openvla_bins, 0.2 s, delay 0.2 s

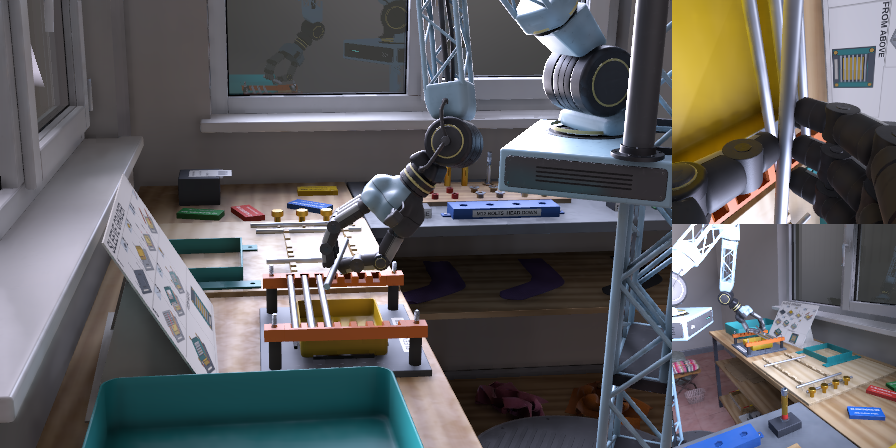R 10 58 1569, -66 69 29, -74 -67 -9, 6, tips 0 -15 175, 30 15 178, 0 15 178, -30 15 178. Base. Camera 627, 0 -96 -28

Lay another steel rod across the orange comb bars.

129 144 122 129 115 130 0 128 128 128 128 128 128 128 127 127 128 128 128 128 128 128
